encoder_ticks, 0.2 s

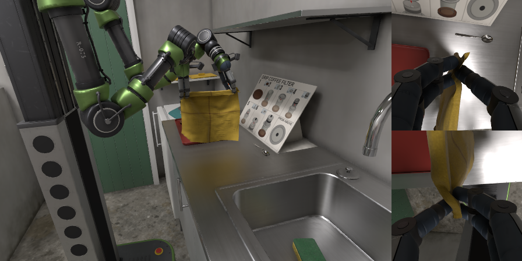R joints -27 -2 131 46 -96 134, 362 44 258, 1 23 -97, 4 -97 -23, 0, tips 0 -9 145, 12 4 147, -12 3 147. L joints -9 11 114 41 -91 111, 575 67 256, 35 -10 -93, 7 -99 14, 0, tips 0 6 146, 12 -7 147, -12 -6 148. Torso joints 816. Base. Camera 289 -860 453, 12 92 -36, 99 -15 -6
1739,2026,3540,2577,959,3574,0,0,-9,145,12,4,147,-12,3,147,1951,2178,3344,2517,1013,3307,0,0,6,146,12,-7,147,-12,-6,148,816,0,0,2048

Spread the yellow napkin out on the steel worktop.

1736,2028,3541,2581,959,3573,0,0,1,141,12,-4,143,-12,-6,143,1953,2182,3347,2520,1005,3306,0,0,-8,140,12,4,143,-12,5,143,816,0,0,2048
